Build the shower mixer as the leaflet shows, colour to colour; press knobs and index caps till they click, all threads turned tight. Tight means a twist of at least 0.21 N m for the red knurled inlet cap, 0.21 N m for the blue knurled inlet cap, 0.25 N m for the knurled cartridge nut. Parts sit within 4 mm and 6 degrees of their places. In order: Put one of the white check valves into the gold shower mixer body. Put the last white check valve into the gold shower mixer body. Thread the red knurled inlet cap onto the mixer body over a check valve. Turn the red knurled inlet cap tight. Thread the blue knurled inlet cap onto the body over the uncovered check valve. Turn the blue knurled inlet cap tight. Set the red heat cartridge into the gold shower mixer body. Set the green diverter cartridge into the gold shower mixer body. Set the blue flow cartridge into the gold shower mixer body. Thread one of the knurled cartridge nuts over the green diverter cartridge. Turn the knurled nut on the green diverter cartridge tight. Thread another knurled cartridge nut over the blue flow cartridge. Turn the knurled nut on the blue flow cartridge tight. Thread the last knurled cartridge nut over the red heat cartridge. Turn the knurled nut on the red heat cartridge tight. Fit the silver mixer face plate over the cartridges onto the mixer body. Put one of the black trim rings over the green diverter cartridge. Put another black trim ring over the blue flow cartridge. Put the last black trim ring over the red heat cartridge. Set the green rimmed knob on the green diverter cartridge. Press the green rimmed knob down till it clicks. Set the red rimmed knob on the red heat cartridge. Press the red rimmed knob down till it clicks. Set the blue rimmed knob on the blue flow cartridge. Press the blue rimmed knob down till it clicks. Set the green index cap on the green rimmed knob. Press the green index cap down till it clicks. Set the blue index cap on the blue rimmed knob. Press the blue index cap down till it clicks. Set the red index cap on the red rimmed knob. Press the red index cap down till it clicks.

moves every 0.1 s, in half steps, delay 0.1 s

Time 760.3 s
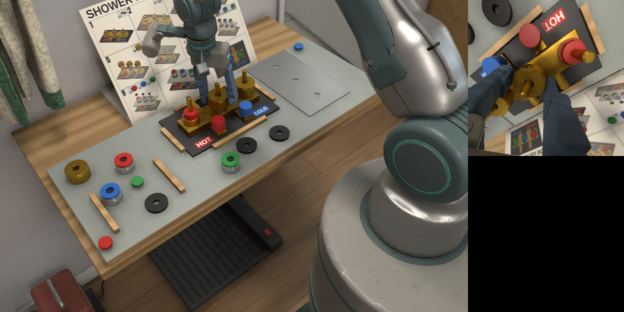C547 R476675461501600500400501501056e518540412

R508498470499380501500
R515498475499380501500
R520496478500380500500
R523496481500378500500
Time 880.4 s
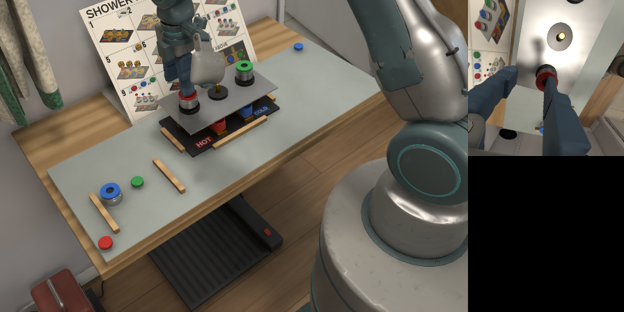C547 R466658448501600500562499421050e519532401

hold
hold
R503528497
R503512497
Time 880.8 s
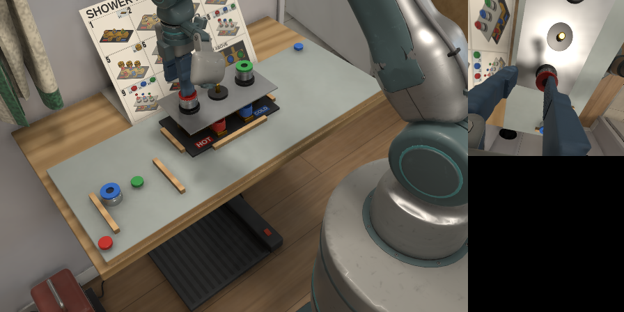C547 R466658448501600499562499421050e519532401

R503488497
R499466493
R488466473
R474484450
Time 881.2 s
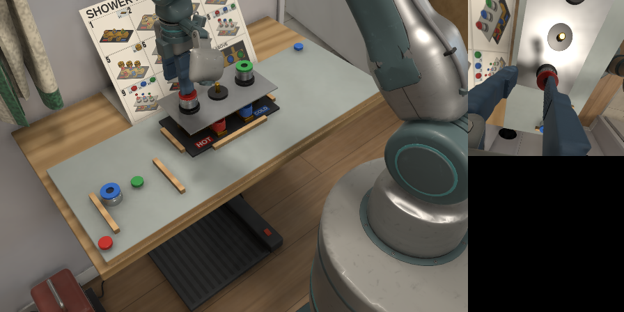C547 R466656448501600499562498421050e520531400

R459512429
R448524417500502500500
R446530410
R445532408
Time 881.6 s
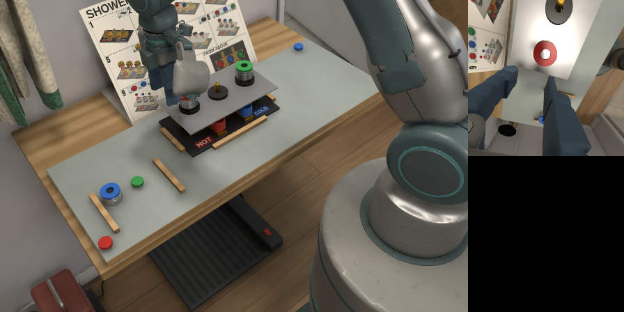C547 R458657436501600500561499421050e516530394

R445532408499502501500
R445532408
R446532410499502501500
R446532410
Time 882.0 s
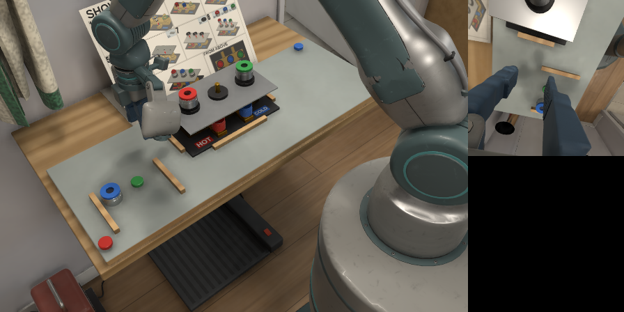C547 R447664417502600500560499420050e508533387

R445532411
R446530413500502503500
R455532424
R466532439
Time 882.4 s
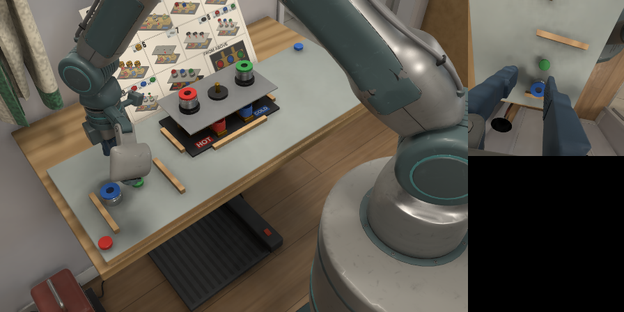C547 R435671399502600500559499419050e499538379

R481528466499500501500
R493520487
R501510499
R503504500
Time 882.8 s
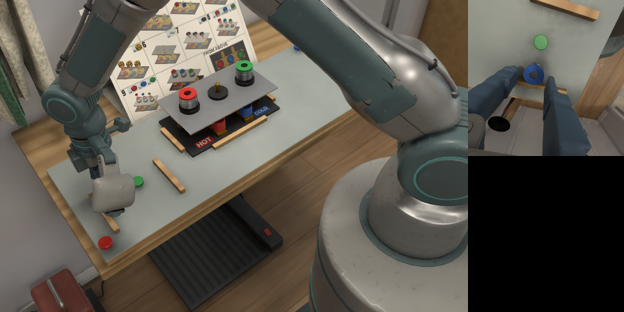C547 R430677391501600500559499419050e493543375

hold
hold
hold
R503510503
R504524504
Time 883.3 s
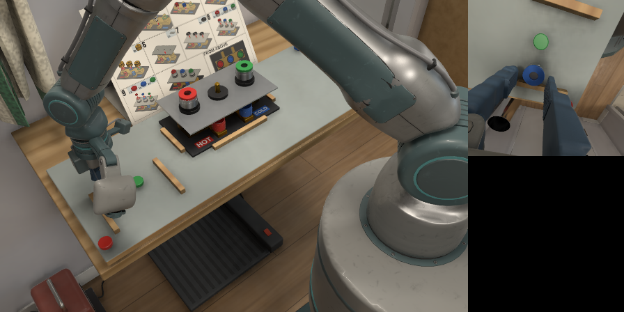C547 R430678390501600500559499419050e493543375

R506532503
R503530500
R501522501
R499512504
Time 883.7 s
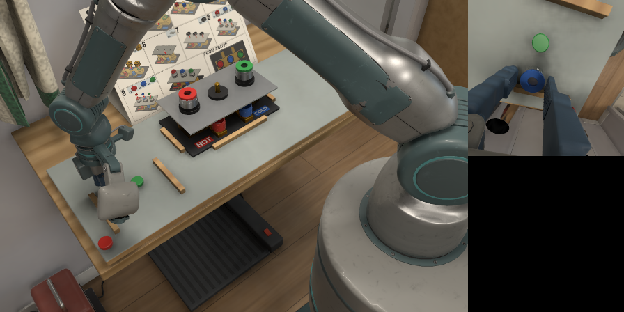C547 R431684391501600500559499419050e490547376

hold
hold
R503496500500500500480
hold
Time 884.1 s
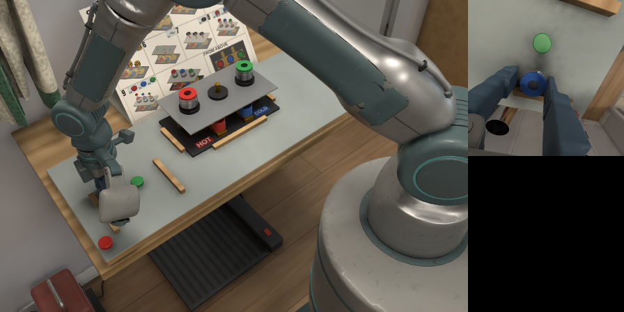C547 R430686392501600500559499419050e489548377

R501498499
hold
hold
hold
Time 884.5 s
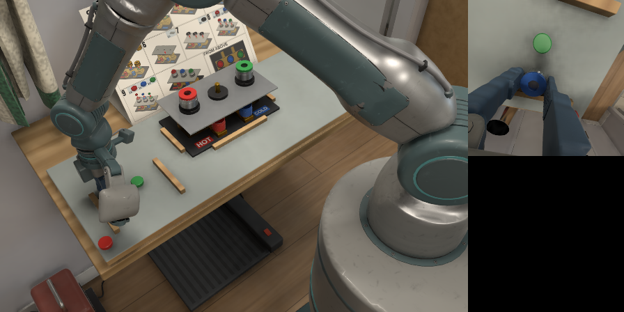C547 R430685392501600500559499419041e489548377

R504484501
R510468507
R528450529
R549442553
R564440569
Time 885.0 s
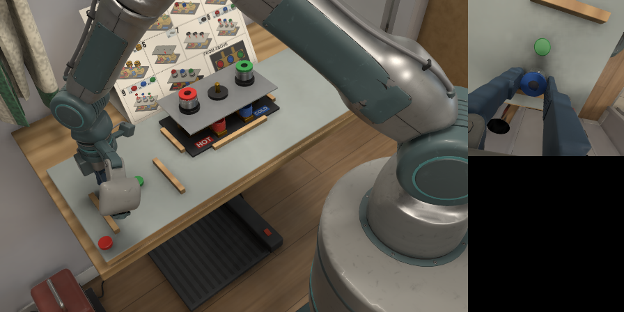C547 R432681394501600500559499419041e493544377

R569444575500498500500
R568448576
R569448578
R569446578
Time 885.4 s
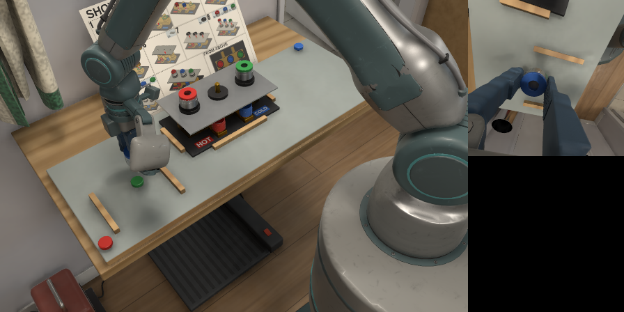C547 R446668411500600499560499420041e507533385

R571446576501498499500
R569448578
R569448578
R569448578
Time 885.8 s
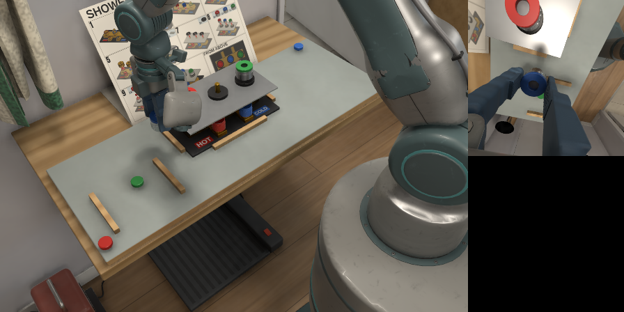C547 R460658426500600499560499420041e519527390

R571448576501498499500
R571450576
R571456579
R571476579
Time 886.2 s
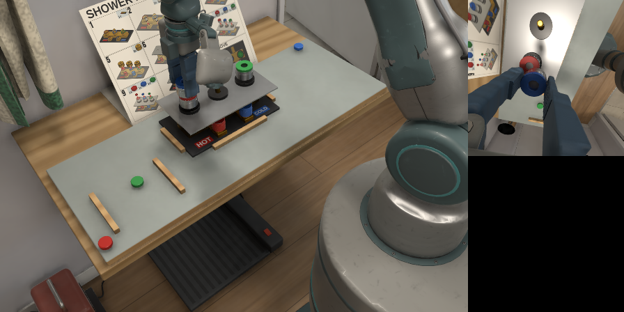C547 R472649440500600499561499421041e527524393

R567496575501498499500
R550526555
R531546532
R512546513
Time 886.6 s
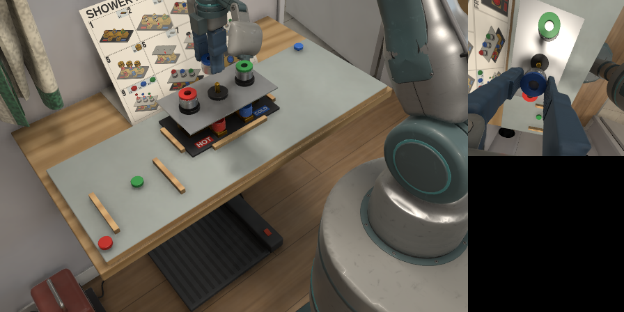C547 R485650456500600498562499422041e531525401

R503528503
R501512499
hold
hold
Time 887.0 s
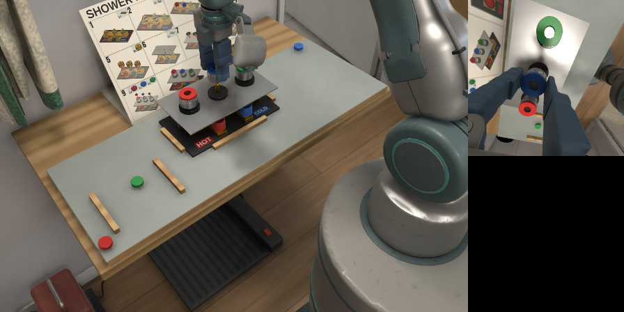C547 R486656457501600499562499422041e530527403

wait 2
R500506497
R499514496
R500518497
R500516497
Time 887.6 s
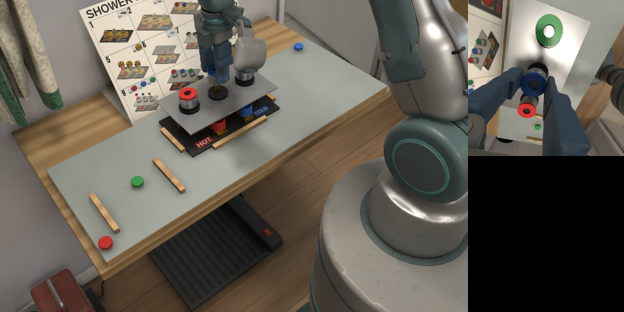C547 R486657457501600499562499422041e530528403

R503516497
R503518497
R501518499
R501516499
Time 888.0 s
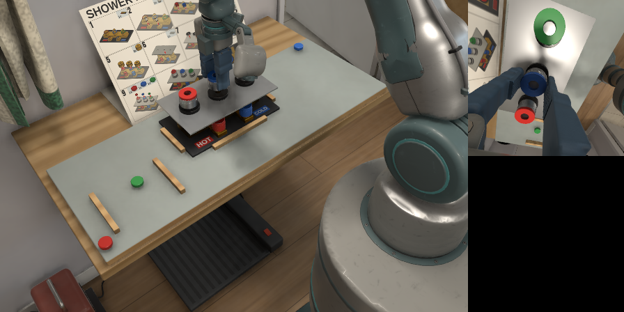C547 R486662456501600499562499422041e528530406

R501510499
hold
hold
R501504499499500499510
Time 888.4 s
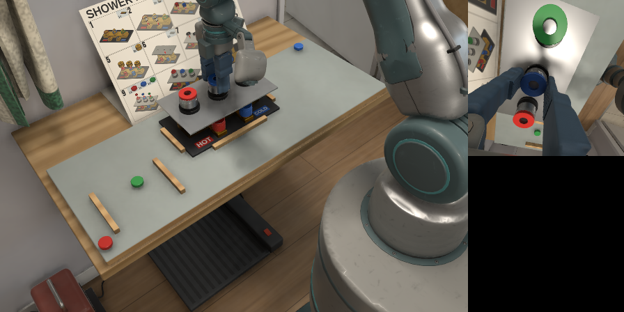C547 R486663457500600499562499422041e528530406

R501504499499500499508
hold
hold
hold
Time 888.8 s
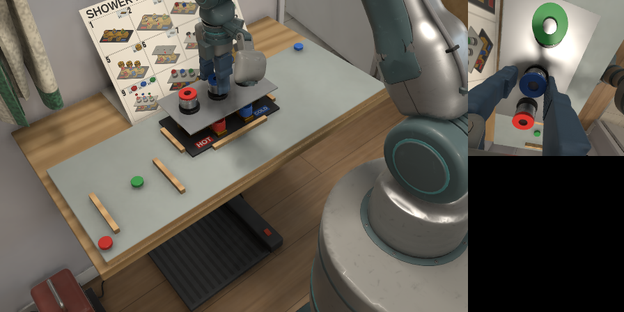C547 R486664457501600499562498421049e527531406

R503496497
R503496494
hold
hold
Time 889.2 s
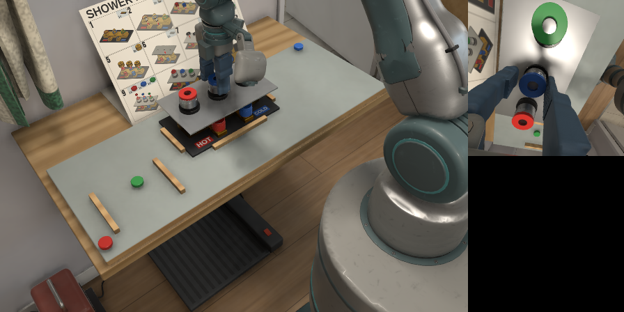C547 R486664456501600499562498422049e527531406

hold
R503468497
R503440497
R500442503
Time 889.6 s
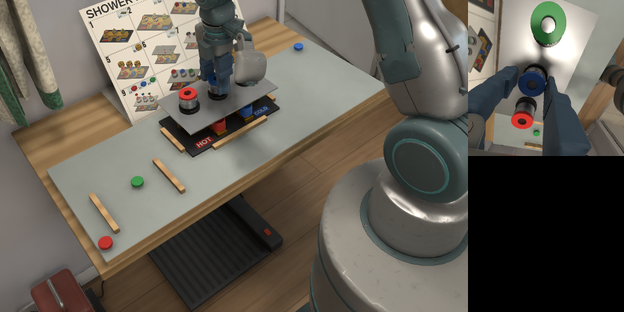C547 R486662456501600499562498422049e528530405

R494472508
R484494521
R478502526
R486512520
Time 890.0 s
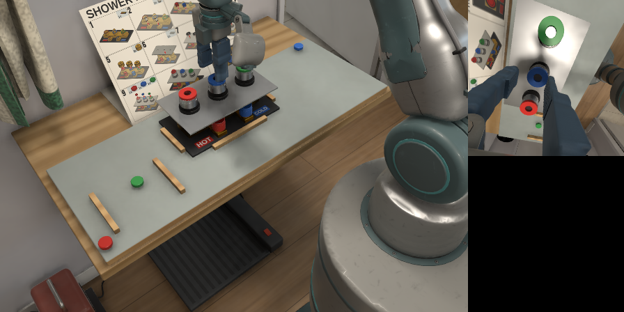C547 R485655458501600499562498422049e530528403

R494520508
R500520500
R501516499
R501522499
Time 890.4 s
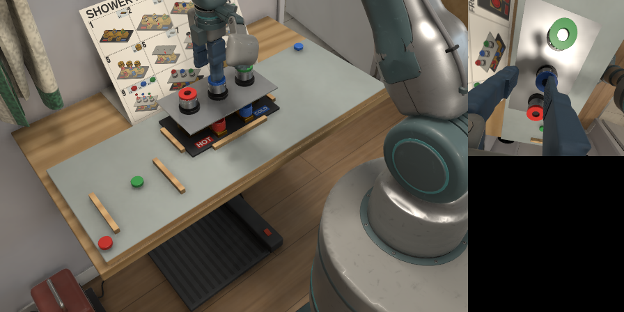C547 R482658461501600499562498421049e527531406

R501530499
R501536499
R501542499
hold
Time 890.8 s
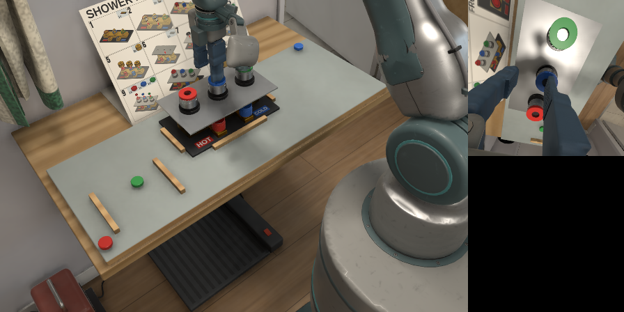C547 R482658461501600499562499422049e527531407

R501544499
hold
hold
R501528499
R501510499
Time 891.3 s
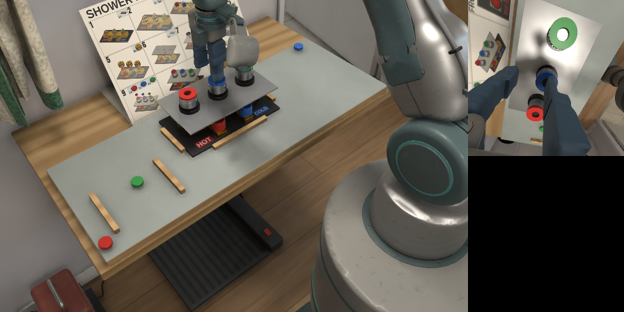C547 R482658461501600499562499422049e527531407

R501488499
R497468494501504501486
R485464476501516501500
R470476449499532499500
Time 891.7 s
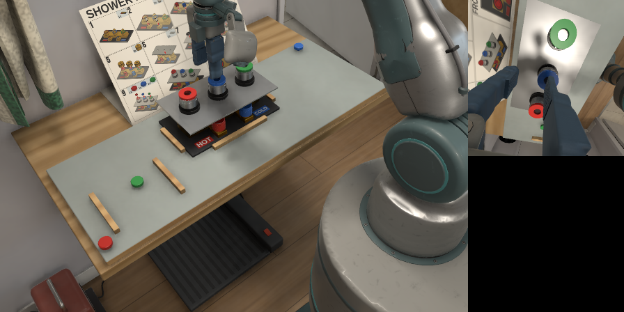C547 R481655461501600499560498420048e528530406

R449496427496550499500
R435504415496562499500
R429508410496566499500
R429506410494568500500
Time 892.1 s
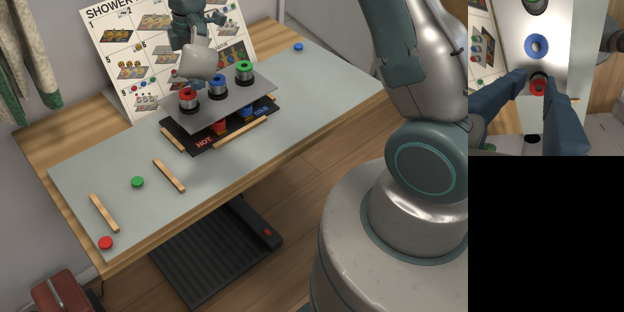C547 R471654446502600496528496404035e524528399

R429508410493570501500
R428508411491570503500
R425510411493570504500
R427512412494570506500
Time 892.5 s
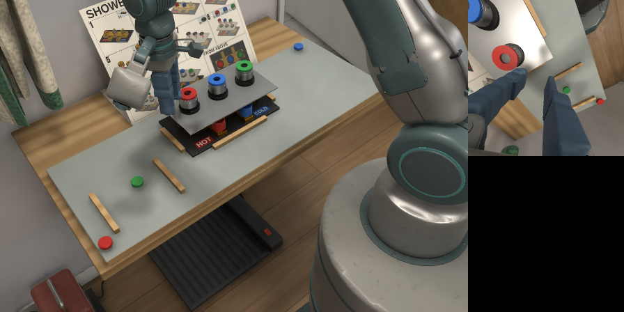C547 R456656428500600492479492402035e517529393

R428522414494570506500
R432532418494570506500
R438550427494564506500
R447564437496554507500
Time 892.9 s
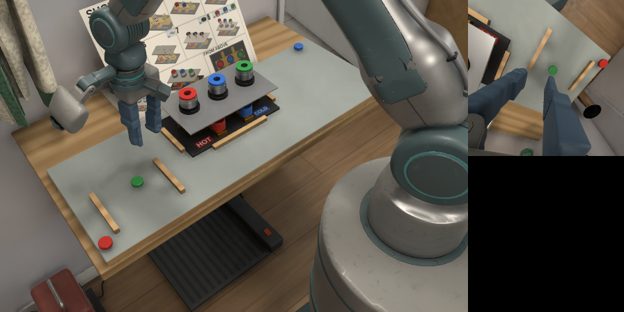C547 R442662410494599491436489424035e509532386

R464574457497536506500
R481572477499522504500
R493554493
R501530499
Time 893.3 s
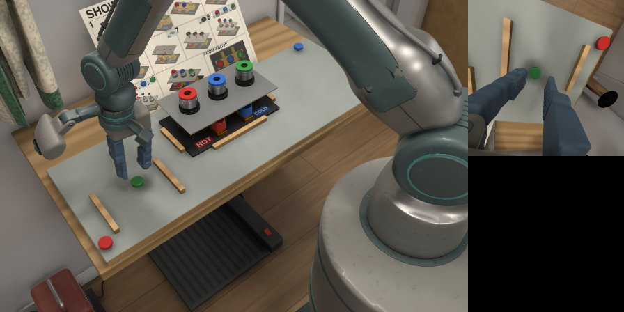C547 R435677402490599492420487442035e500539384

R503510500
R503504500
hold
hold
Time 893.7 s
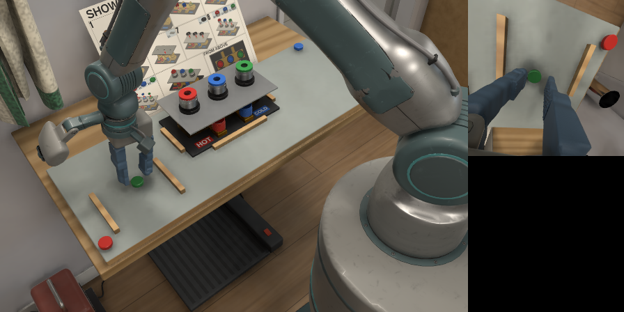C547 R435680402489599492420486442035e498542385

hold
R503508503
R506520506
R504528504
R503526503
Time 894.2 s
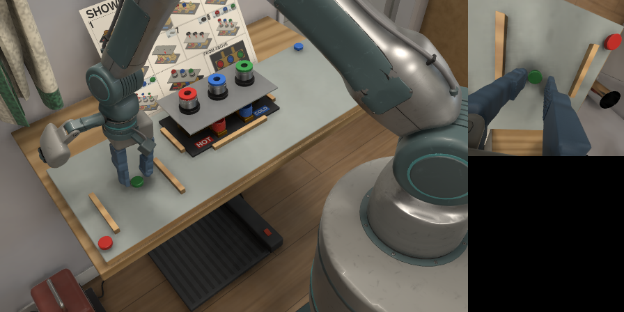C547 R435682403489599492420486441035e497543386

R504518501
R506510503
hold
hold
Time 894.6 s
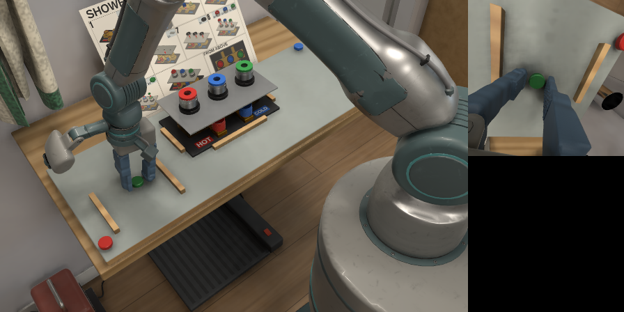C547 R435687404489599492420486442035e495546387

hold
R503496500500500500481
hold
hold
hold
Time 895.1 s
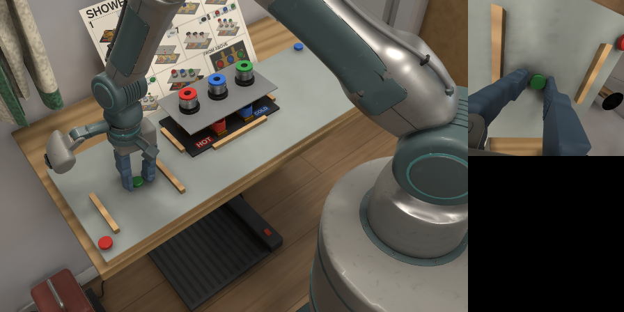C547 R436687404489599492420486442027e495546387

hold
hold
hold
hold
R503480500
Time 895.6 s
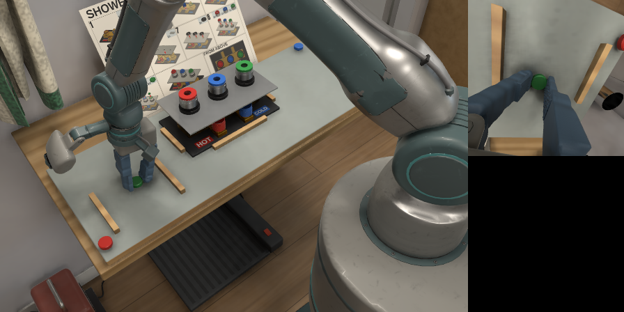C547 R436686404489599492420486442025e495546387

R504460501500502500500
R513428510500508500500
R522408523500516500500
R539402543500526500500
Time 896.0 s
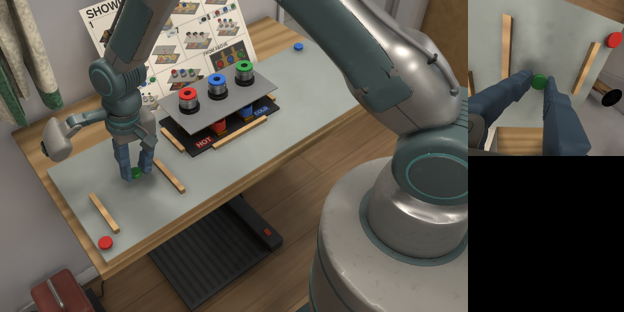C547 R437677405489599492418486445025e499541386

R551412559500536500500
R562430573500544500500
R568444582500548500500
R572458586500552500500
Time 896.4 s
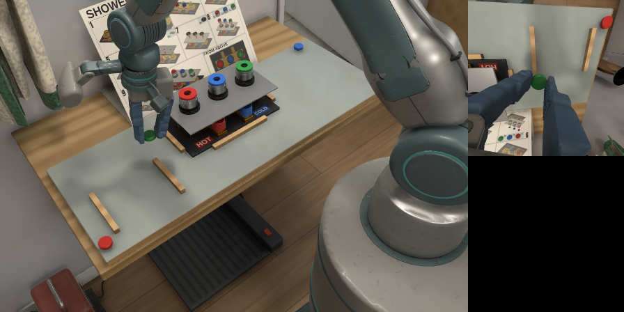C547 R447661418486599495406486468025e512530387

R575466589500554500500
R579474591501554501500
R582478591503554500500
R582482591503556500500
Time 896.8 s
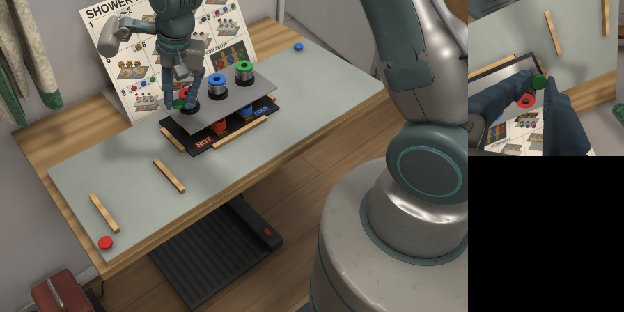C547 R462655436484599500401484505025e523525392

R579484591501556499500
R579486591501554499500
R582484591503554500500
R583484589503554500500
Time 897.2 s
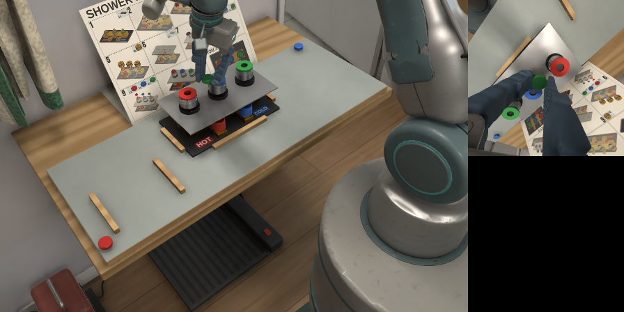C547 R477652455486599506411485542025e532523397

R580484589503554500500
R573490582503550500500
R565498570501544499500
R543508545501528499500
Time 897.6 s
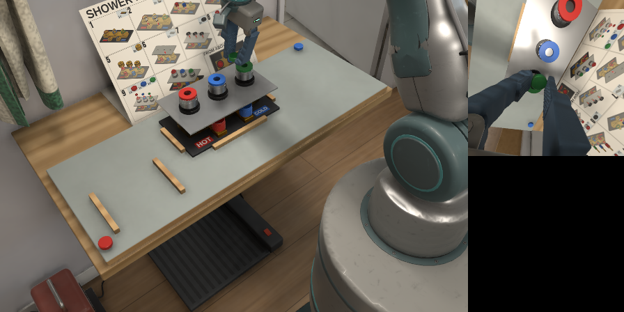C547 R493649472488599512432484571025e538524402

R519516520501514499500
R503514503
hold
R500500497
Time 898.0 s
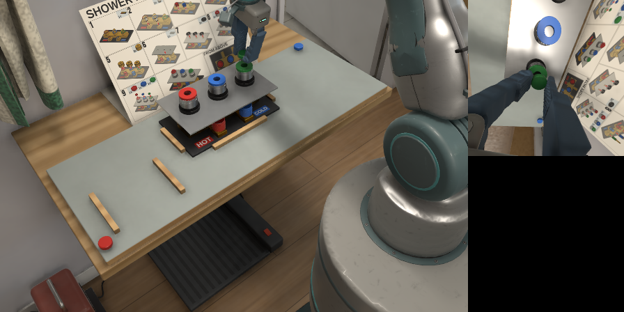C547 R497652476490599513439484578025e539525406

hold
hold
hold
hold
hold
hold
R500498497
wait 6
R500508497
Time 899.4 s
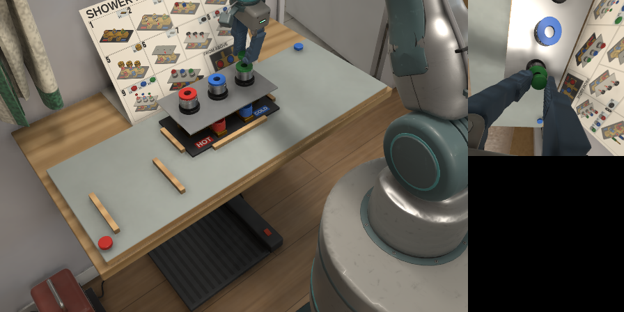C547 R497652476490599513439484578025e539525406

R501518499
R503522497
R503516497
R500512497
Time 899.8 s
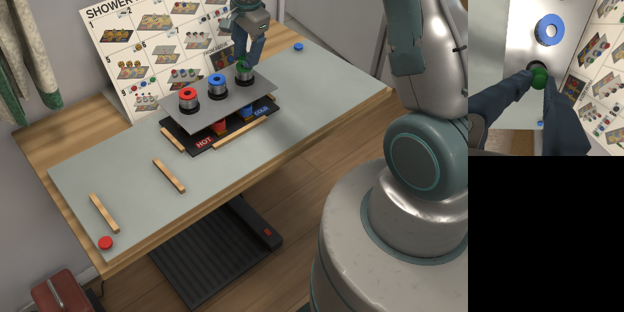C547 R497656476490599513439484578025e538527408

R500508497
R501504499
hold
hold
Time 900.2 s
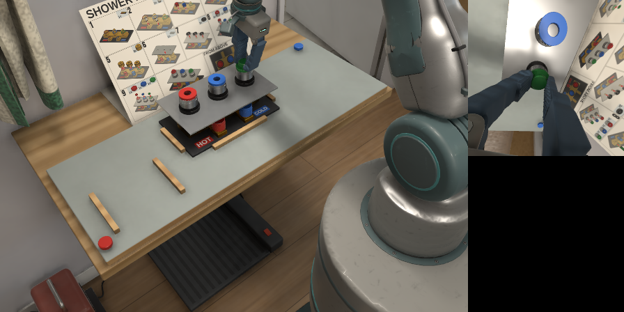C547 R497658476490599513439484578025e538527409

hold
R500498497500500500510
R500498497500500500508
hold
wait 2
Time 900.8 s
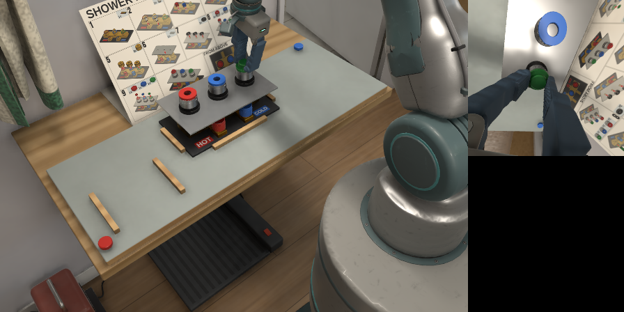C547 R497658476490599513439484578034e538528409

R500498500
hold
hold
hold
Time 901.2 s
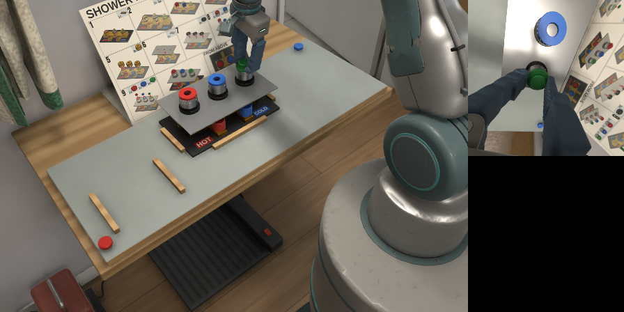C547 R497658477490599513439484578033e538528409

R500480500
R500466500
R501466496
R506480489
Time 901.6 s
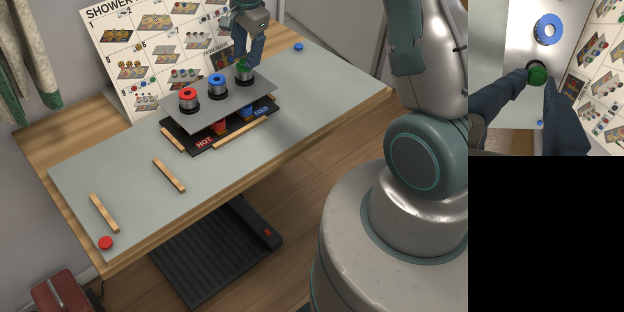C547 R497654477490599513439484578033e538527408

R510492482
R515500478
R512510483
R507520490
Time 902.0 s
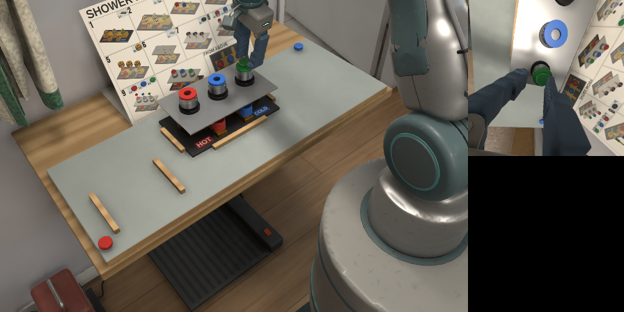C547 R499653473490599513439484578033e540524405

R500522497
R500522497
R500524497
R500532497
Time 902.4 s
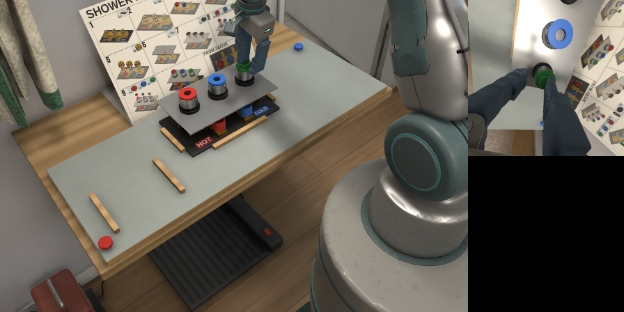C547 R499656473490599514439483577033e539525406

hold
hold
R500514497
R501498499
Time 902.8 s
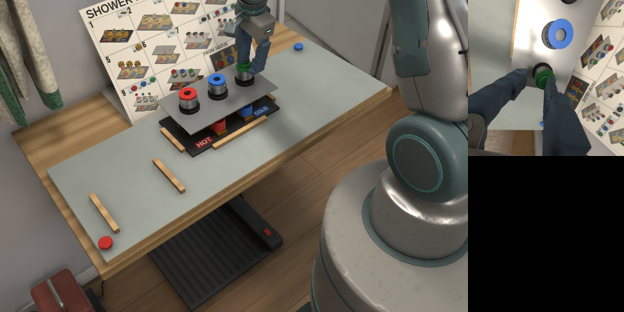C547 R499656473490598514439483577033e539526407

R504478501499502499500
R510464510500506500500
R526474533500518500500
R541500560500530500500
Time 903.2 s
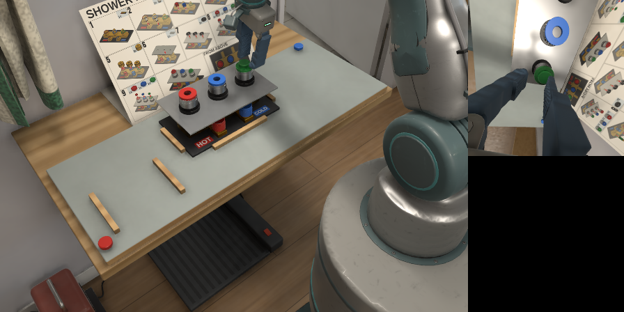C547 R501652476491599514443484581033e541524405

R554524582499538499500
R558532592500542500500
R562534593500546500500
R563534592501546499500
